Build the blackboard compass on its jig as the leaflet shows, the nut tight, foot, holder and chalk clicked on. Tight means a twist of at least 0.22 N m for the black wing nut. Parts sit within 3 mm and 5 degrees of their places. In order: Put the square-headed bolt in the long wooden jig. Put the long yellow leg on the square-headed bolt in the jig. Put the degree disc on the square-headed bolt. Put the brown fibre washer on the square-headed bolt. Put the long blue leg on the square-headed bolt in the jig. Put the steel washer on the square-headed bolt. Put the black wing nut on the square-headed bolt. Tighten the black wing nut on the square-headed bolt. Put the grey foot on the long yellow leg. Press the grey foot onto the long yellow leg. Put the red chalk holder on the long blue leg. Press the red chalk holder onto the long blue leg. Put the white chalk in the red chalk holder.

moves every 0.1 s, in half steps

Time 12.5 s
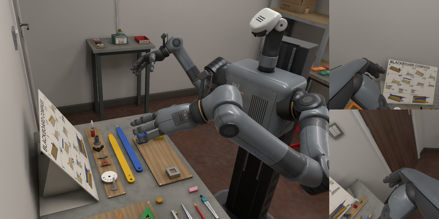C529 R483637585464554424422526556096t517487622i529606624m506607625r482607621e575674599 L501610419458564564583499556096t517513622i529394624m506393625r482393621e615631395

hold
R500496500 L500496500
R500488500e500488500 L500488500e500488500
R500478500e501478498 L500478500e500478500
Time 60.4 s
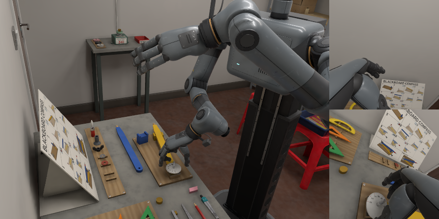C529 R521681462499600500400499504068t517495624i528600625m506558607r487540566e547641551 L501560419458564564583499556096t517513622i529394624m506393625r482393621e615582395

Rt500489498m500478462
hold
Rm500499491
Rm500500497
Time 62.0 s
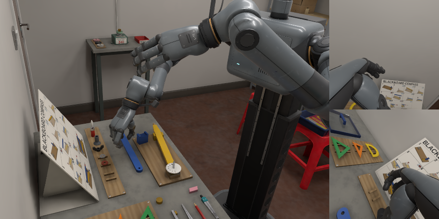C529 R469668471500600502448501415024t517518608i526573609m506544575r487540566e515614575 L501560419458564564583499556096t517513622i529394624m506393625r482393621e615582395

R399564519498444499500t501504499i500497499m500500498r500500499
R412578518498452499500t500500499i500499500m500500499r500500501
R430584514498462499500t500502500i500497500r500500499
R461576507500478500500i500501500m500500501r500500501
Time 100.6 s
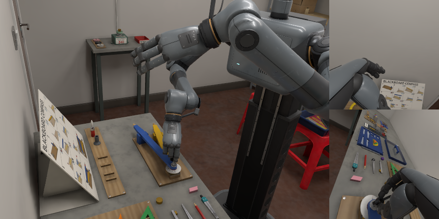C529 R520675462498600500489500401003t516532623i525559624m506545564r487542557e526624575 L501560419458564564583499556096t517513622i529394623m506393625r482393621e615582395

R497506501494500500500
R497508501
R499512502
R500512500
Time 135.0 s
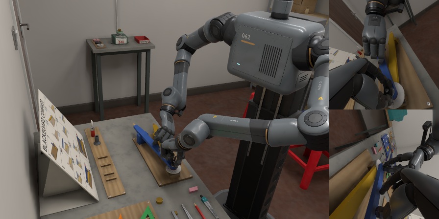C529 R505680488446577467538488408014t516526624i526569625m506544575r487540567e537609603 L521680460500600499563499423007t517470624i525437625m506456575r487459567e609600404

Rt509498501 Lt500496500i500501500
Ri500501500 Lt501498500i500504499
Lt502486496i499516494m500500498r500500498
Ri500501500 Lt503477491i498525489m500500497r500500497
Ri500499500 Lm500500497
Lt504477491i498524489m500500497r500500497
Lt505476491i498525488m500500497r500500497
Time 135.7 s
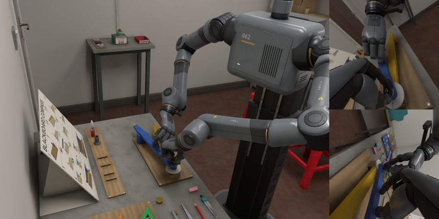C529 R505680488445577467538488408014t516526624i525569625m506544575r487540567e537609603 L521680461500600499563499423002t515467623i525440625m506456571r487459563e609600404

Lt505475490i498526487m500500497
Lt506472488i498529485m500500497r500500497
Rt510498500i500498499 Lt506469486i497532483m500500497
L496500499501504498500m500500497r500499497
L496500499501520498500m500500497
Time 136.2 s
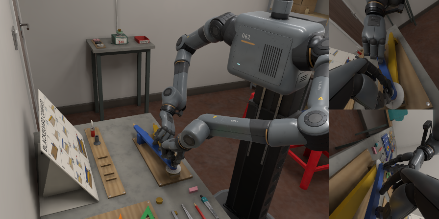C529 R505680488445577468538488408014t516525623i525568625m506544575r487540567e537609603 L521680461500600499563499422001t515466623i525441625m506456566r487459559e608600404

L494500498500532500500r500499498
Ri500499500 L496500500500532500500
L497500501500528500500m500499499r500499499
L497500501500526500500
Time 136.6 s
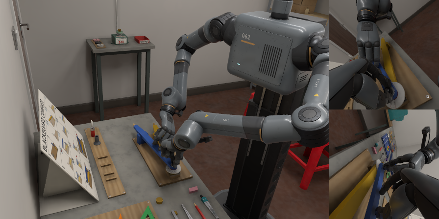C529 R505680488445577468538488408014t517525623i525567625m506544575r487540567e537609603 L521680461499600499545499411002t519467623i525440625m506456564r487458557e604599405

L497500501501524498500
L499502502499518497500
Rt510499501 L499502502498512499500
L500500500500510500500
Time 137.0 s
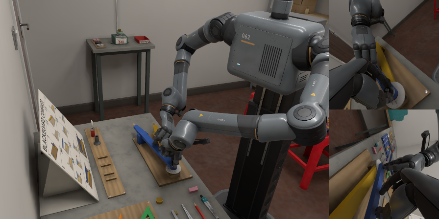C529 R505680488445577468538488408014t517525623i525567625m506544575r487540567e537609603 L521680461500600498533499406003t520467624i525440625m506455564r486457557e602599407

L500500500501510498500t500468485
L500502500501510498500
L500502500501510498500
L499500502500510500500
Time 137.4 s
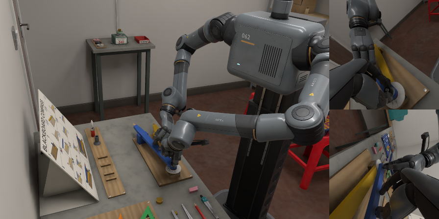C529 R505680488445577468538489408013t517526623i525567625m506544575r487540567e537609603 L521680461500600499528499404003t519467623i525440625m506455564r486457557e601599407

L499500502500512500500
Ri500499501 L499500502500512500500
L497502501501510498500
L498500499501510498500
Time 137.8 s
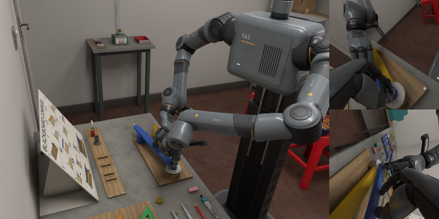C529 R505680488445577468538488408013t517525624i525566625m506544575r487540567e537609603 L521680461500600499522499402003t519467623i525440625m506455564r486457557e599599408

Rt510499501 L500500500498512499500t499468486
L499502502498518499500
Ri500501500 L499500502500524500500
L499500502501526498500
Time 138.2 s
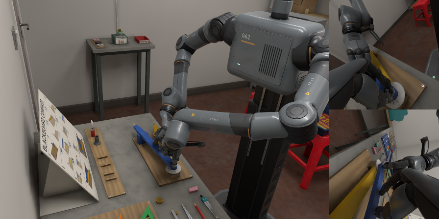C529 R505680488445577467538488408013t517525624i525566626m506544575r487540567e537609603 L521680461499600499511499401003t520467624i525440625m506455564r486457557e597600410

R498502499500500500500i500501499 L498502499500492500500
L499502497500482500500
hold
Rt506500500
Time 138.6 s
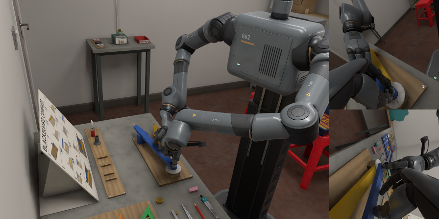C529 R504680488444577467539489408014t521525624i525567625m506544575r487540567e536608603 L521680461500600499516499401003t519467624i525440625m506455564r486457557e599600409

Rt505500500
R499496502498502495500t504498499i500502500 L498500499500496500500t499483494i499517493
R494474504497504492500t503498499 L499500497500482500500t500499500i500500501
R475454503490514488500t500498499 L499498497500476500500t500501500i500499500
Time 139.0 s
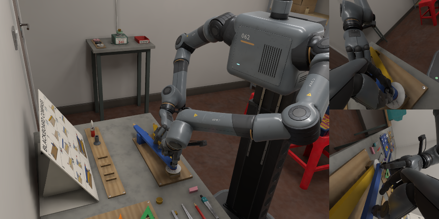C529 R504679488446577467537487408015t524524624i525568625m506544575r487540567e536607604 L521680461500600499520499402003t519468624i525440625m506455564r486457557e600600408

R447444504480530480500t494500500 L499498497500478500500t500501500i500499500
R426444502471542476500t493501500 L501488498500484500500t500502500i500499499
R418446503467546475500 L501470496499492502500t500502499i500498499
R417454505465550474500 L510454485498492506500t500506500i501494499m500501504r500501504e525464469
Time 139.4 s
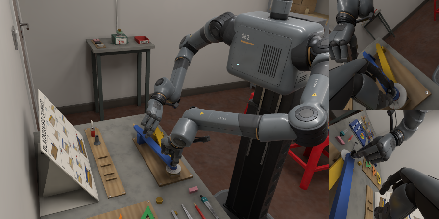C529 R492667489450580466511468406016t518524624i526569625m506544575r487540567e543610606 L520678461500600499534499406007t518470624i525437625m506455564r486457557e603598405

R424466509465550474500 L524446464495484513500t499505500i500495500m500501507r500501505e554458454
R433476513464550476500 L538444446492478521500m500501507r500501505
R443484515466550476500 L546448436493474523500m500500506r500501505
R448490519467552475500 L546454434493472525500m500500504r500501505
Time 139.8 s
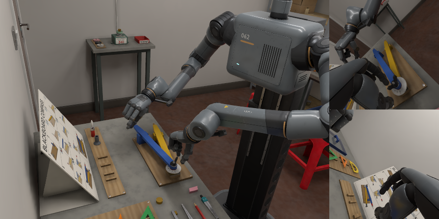C529 R476660491454580463470446421016t517524623i526569625m506544575r487540567e557624598 L526666452489599493546499411014t518475624i525432625m506457571r487459562e620589395

R448492519465552474500 L546456434493472525500t499500500m500500503
R446496518465550474500 L546456436493472525500
R448496519465550474500 L543456437491472524500
R454500521465550474500 L538462444491474522500
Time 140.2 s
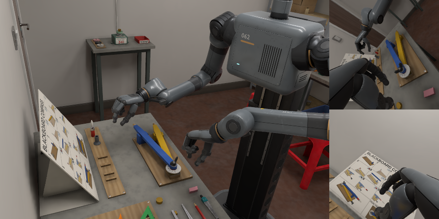C529 R464658496455580459434440455016t517524623i526569625m506544575r487540567e571637581 L535656437473595484564505423014t517475624i525432625m506457574r487460566e644586393

R459508523467550475500e546536389 L530472456494480517500
R465514525467550475500e533524403 L518484470496488511500
R467518526465550474500e519514417 L506494485
R467518526465550474500e505508429
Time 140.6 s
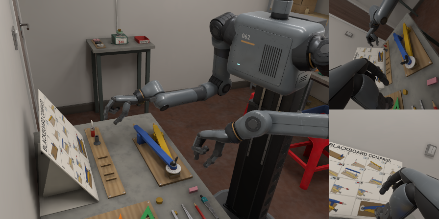C529 R455661502455577454412452505016t517524623i526569625m506544575r487540567e578642561 L541650429465590476572510431014t517475624i525432625m506457574r487460566e655586394

R467520526467550475500e493506444
R472524528467550475500e485504460
R480528531465550474500e483504477
R486538536466550472500e482502491
